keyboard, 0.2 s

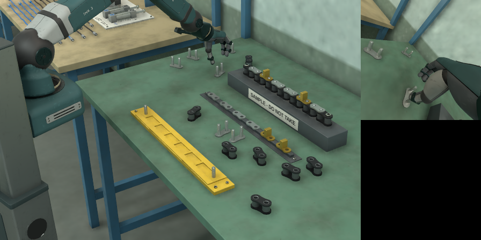R 96 885 1982, 12 98 12, 69 -17 70, 50, tips 15 14 124, 21 79 125, 4 79 125. Base. Camera 950, -2 50 87, 100 5 0

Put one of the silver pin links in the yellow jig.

> a2 f8 s1
